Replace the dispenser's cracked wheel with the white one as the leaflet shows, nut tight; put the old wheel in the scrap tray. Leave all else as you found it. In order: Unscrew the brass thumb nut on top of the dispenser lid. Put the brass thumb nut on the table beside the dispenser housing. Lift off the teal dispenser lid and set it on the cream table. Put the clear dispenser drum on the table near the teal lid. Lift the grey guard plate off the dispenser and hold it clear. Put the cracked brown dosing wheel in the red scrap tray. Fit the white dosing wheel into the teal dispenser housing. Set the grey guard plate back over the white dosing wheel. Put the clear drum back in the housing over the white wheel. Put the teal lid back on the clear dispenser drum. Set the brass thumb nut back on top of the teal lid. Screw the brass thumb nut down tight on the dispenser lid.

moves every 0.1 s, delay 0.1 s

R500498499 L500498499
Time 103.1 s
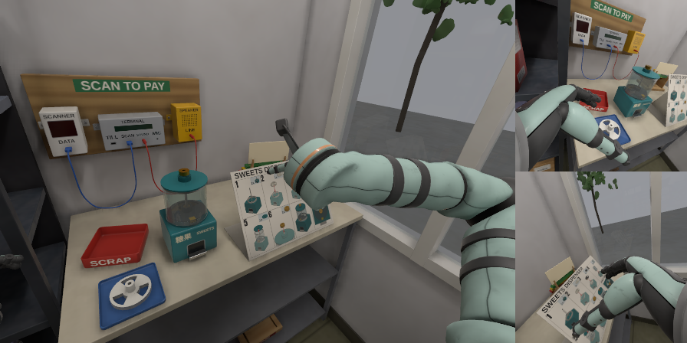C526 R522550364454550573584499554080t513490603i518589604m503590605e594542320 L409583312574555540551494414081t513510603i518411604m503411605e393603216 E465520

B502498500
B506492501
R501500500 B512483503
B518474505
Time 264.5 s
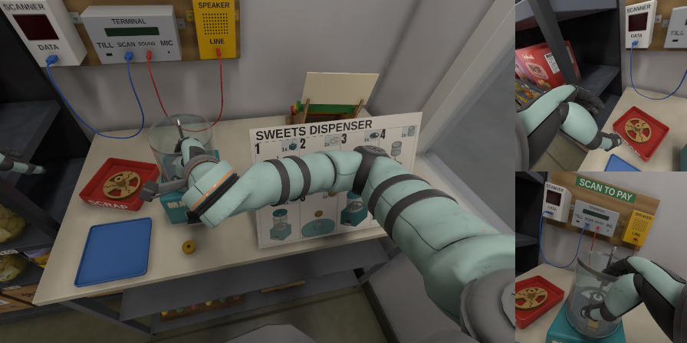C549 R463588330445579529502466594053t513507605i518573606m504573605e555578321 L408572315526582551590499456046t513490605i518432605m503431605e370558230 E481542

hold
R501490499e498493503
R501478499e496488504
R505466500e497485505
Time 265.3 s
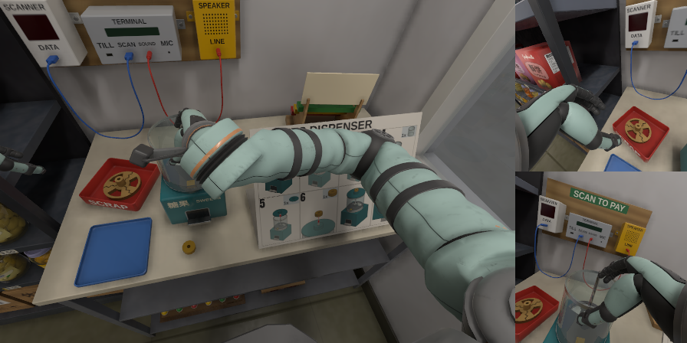C549 R468570332446579528503468595064t513501605i518577606m504577606e556570324 L408572315526582551590499456046t513490605i518432605m503431605e370558230 E481542

R546468508498503500500
R548474509498503500500
R549478509498503499500
R550481509497503499500
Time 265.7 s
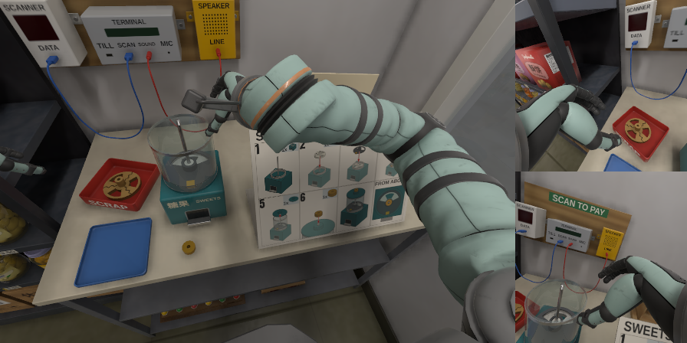C549 R487557335447580528507471595064t513501605i518577606m504577605e572561324 L408572315526582551590499456046t513490605i518432605m503431605e370558230 E481542

R551483509497503500500e548492481
R552486509498504500500e547499477
R552489509498504499500e545502474
R553492509498503499500e543505469
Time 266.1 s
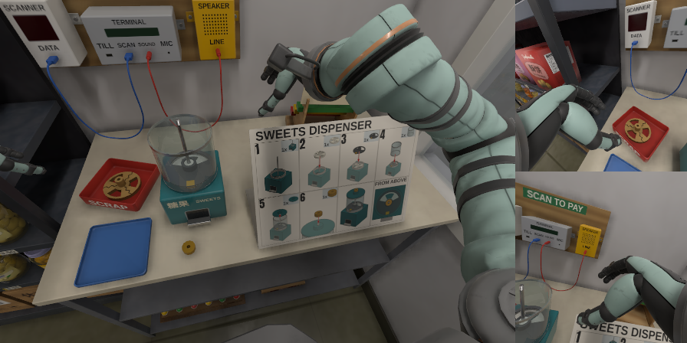C549 R509550340448581527511475596064t513501605i518577606m504577605e593557316 L408572315526582551590499456046t513490605i518432605m503431605e370559230 E481542

R553495510498503499500e539509467
R552497510497503500500e531515468
R553499511497504500500e523521471
R553501511498504499500e517525474
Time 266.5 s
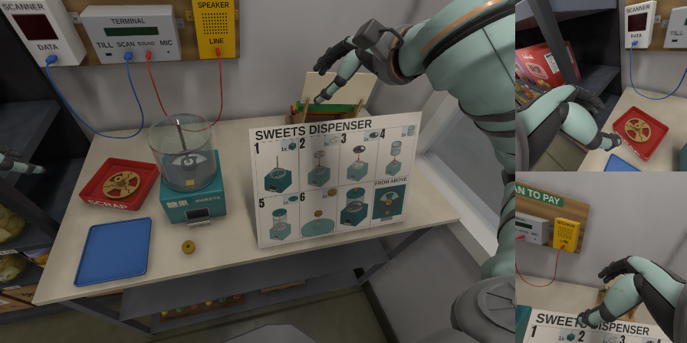C549 R532547344449582526515478597064t513501605i518577606m504577605e610561302 L408572315526582551590499456046t513490605i518432605m503431605e370558230 E481542

R553503511498504499500e511527478
R553505512497504499500e506527481
R552508512497504499500e503525483
R552510512498504499500e501524485
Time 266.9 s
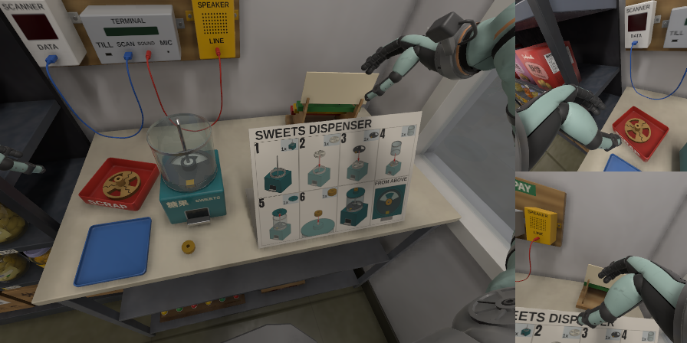C549 R555548349451583525519482596064t513501605i518577606m504577605e616572292 L408572315526582551590499456046t513490605i518432605m503431605e370558230 E481542

R552512513498504499500e499522488
R551515514497504499500e496520491
R549517514497503499500e495518494
R548520514497503499500e494517496
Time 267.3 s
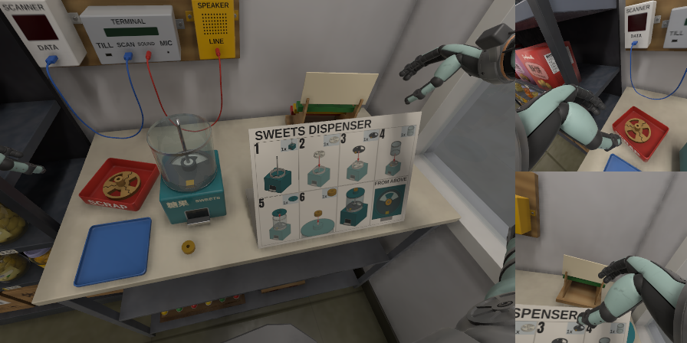C549 R577554355452584525524485596064t513501605i518577606m504577605e615582286 L408572316526582551590499456046t513490605i518432605m503431605e370559230 E481542

R547522514497504499500e492515499
R546524515497504499500e490514501
R543527515497504499500e489513503
R541531516497504499500
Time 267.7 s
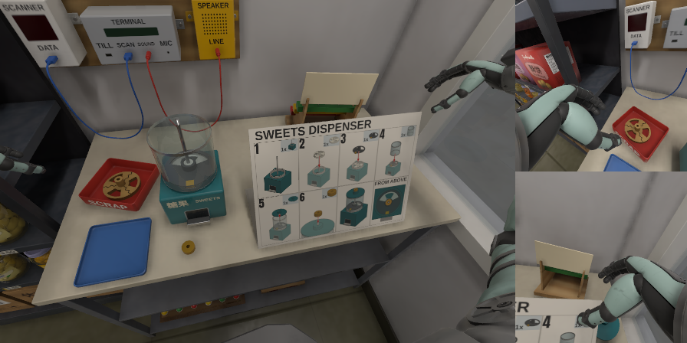C549 R598563361454585523527489596064t513501605i518577606m504577605e613588285 L408572316526582551590500456046t513490605i518432605m503431605e370559230 E481542

R538534517497504499500
R535537518497504499500
R531540519497504499500
R526544519497504499500e486508510
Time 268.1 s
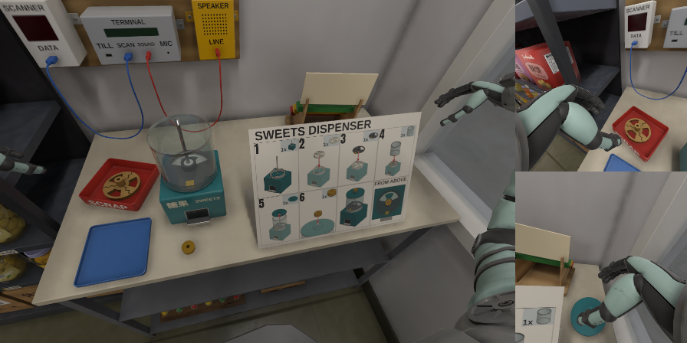C549 R616577369455586522532492594064t513501605i518577606m504577605e609591287 L408572316526582551590499456046t513490605i518432605m503431605e370559230 E481542

R522546519498503499500e486508510
R516548519498503499500e488506509
R510549519497504499500
R505548518497504498500
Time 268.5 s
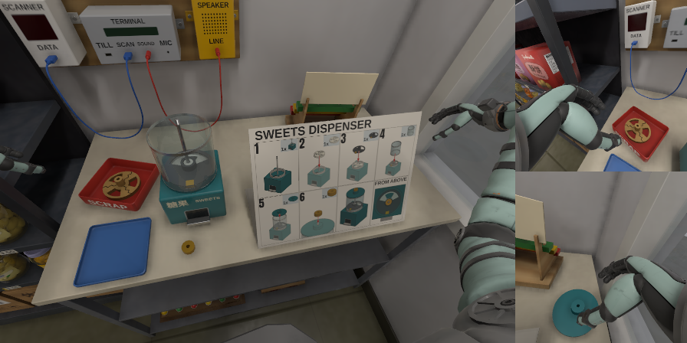C549 R626596377456587521536495593064t513501605i518577606m504577605e604593291 L408572315526582551590500456046t513490605i518432605m503431605e370558230 E481542

R500547516497503498500
R496541515498503499500
R494536513498502499500
R492530510498502499500
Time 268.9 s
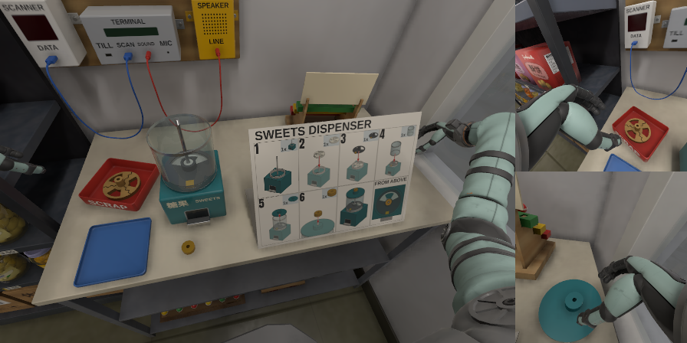C549 R628615385457588520540498592064t513501605i518577606m504577605e600594294 L408572315526582551590500456046t513490605i518432605m503431605e370558230 E481542

R492523507
R495514503
R497505501
hold
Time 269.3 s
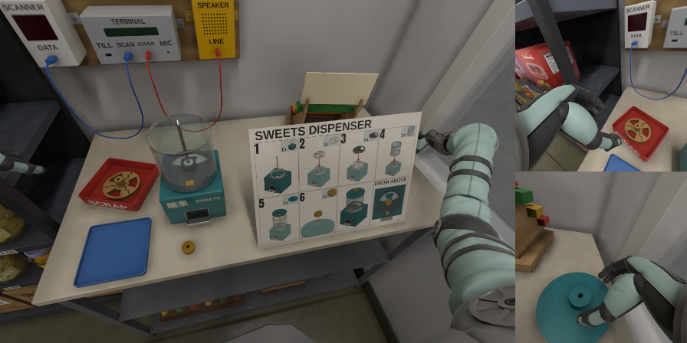C549 R626626388458589520542500591064t513501605i518577606m504577605e598595295 L408572315526582551590500456046t513490605i518432605m503431605e370558230 E481542

hold
hold
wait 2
R498498498
hold
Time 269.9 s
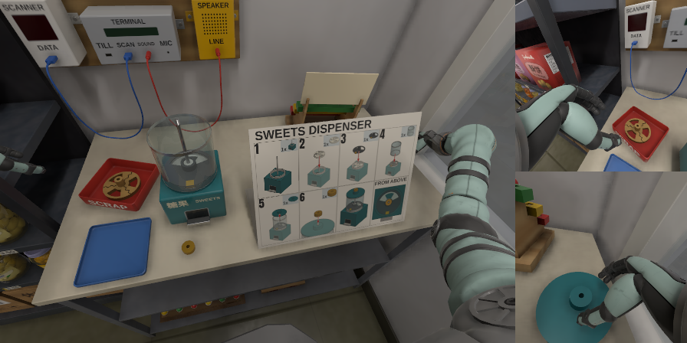C549 R625627389458589520542500591064t513501605i518577606m504577605e598595296 L408572315526582551590500456046t513490605i518432605m503431605e370558230 E481542

hold
R499499500i500501500
R496505502499500500500t500504500i500497500m500495500
R493512504
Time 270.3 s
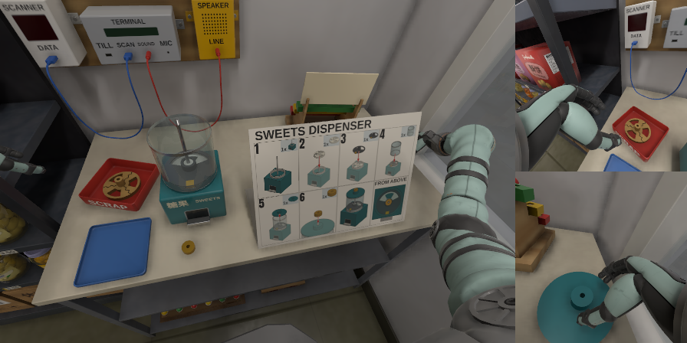C549 R625627389458589519542500591064t513501605i518577606m504577606e597595296 L408572315526582551590500456046t513490605i518432605m503431605e370558230 E481542

R492514504t500504500
R493513502t500504500i500497500m500495500
R494510501t500504500i500497500m500495500
R495507501t500504500i500497500m500495500
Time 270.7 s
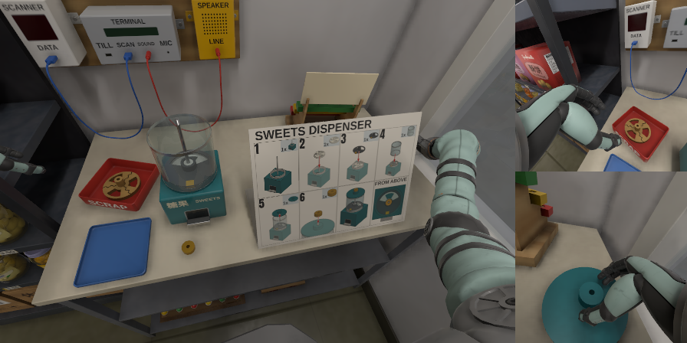C549 R622634391458589519542501591054t513505605i518573606m504571606e595595297 L408572315526582551590499456046t513490605i518432605m503431605e370558230 E481542

R497503500t500504500i500497500m500495500
Rt500504500i500496500m500495500
Rt500504500m499495500
Rt500504500i500496500m499495500
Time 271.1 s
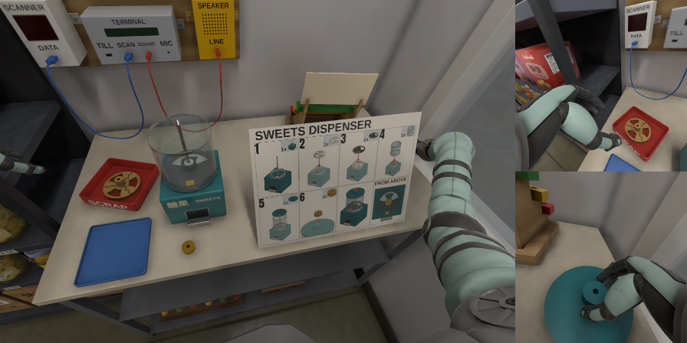C549 R621635391459589519542500591045t513510605i518569606m504566605e595596298 L408572315526582551590500456046t513490605i518432605m503431605e370558230 E481542

Rt500504500i500495500m499495500
Rt499504500i500495500m500495500
Rt499504500i500495500m500495500
R500501499t500504500i500494500m500501500
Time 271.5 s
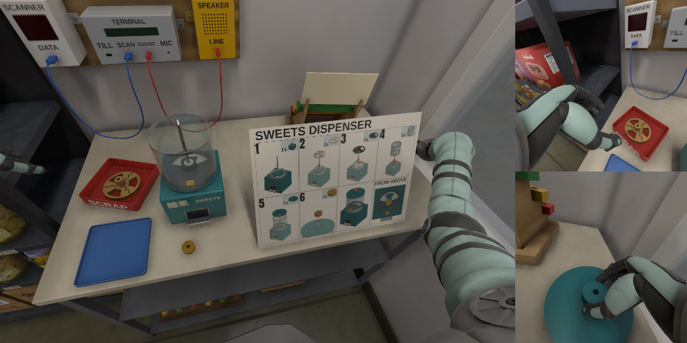C549 R621635391459589519542500591036t513514605i518564606m504562605e595596298 L408572315526582551590499456046t513490605i518432605m503431605e370558230 E481542

Rt500499500i500494500m500501500
Rt500503499i500497499m500499500
Rt500511498i500493498m500496499
Rt501518496i500489497m500494499
R500498498t501520495i499488497m500494499
R504491498
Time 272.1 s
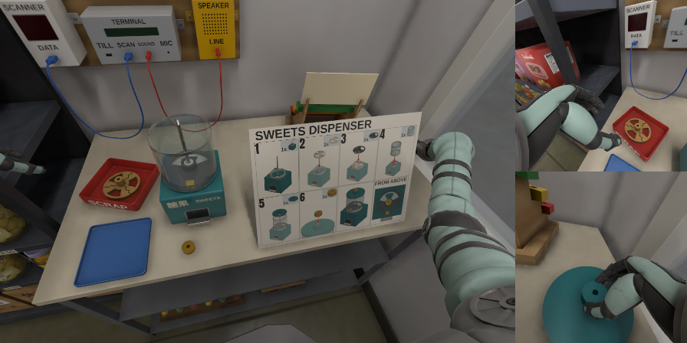C549 R621635392459589519542500591032t513516604i518561605m504560604e595595298 L408572315526582551590499456046t513490605i518432605m503431605e370558230 E481542

R508481499500499501500t501517497i499490498
R509467498t502513498i500491498m499495499
R507455497500499500500
R503447497500498500500t502515497i500490498
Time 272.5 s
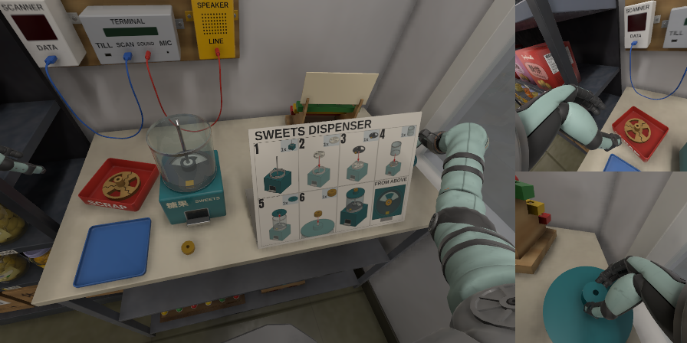C549 R624626391458589518541501591032t512516604i517561605m503561605e597593298 L408572315525582551590500456046t513490605i518432605m503431605e370558229 E481542

R500443497500497500500t502518496i500489497m500494498
R498442497500496500500t502520495i500488497
R497442498500497500500e502480512
R496443498500497500500e501477513
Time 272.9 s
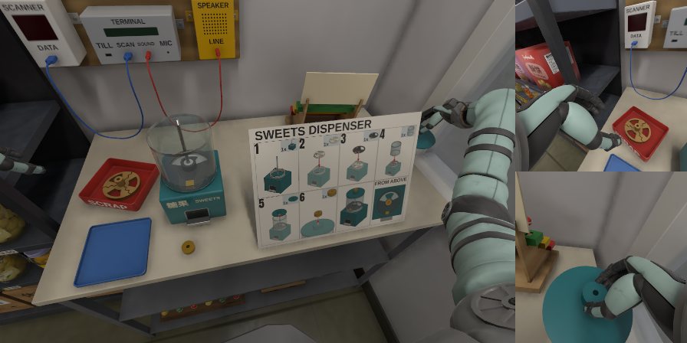C549 R624602390457589516537501593032t512516604i518561605m503560605e600586300 L408572315526582551590500456046t513490605i518432605m503431605e370558230 E481542

R495443497500497500500e502474512
R495442496500497500500
R492443496501497500500
R485445494501497501500
